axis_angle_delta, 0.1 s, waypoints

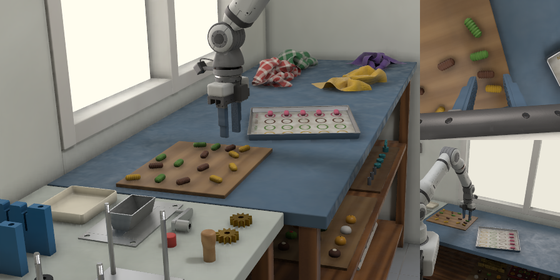R 575 -280 59, 0 0 -100, -58 -81 0, 40. Base. Camera 609 1238 490, 1 -96 -29, -100 0 -5

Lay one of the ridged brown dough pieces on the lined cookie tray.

position: 0.3 0.8 -0.5; rotation: -0.03 -0.04 -1.00 1.5
base: -0.1 0.0 0.0
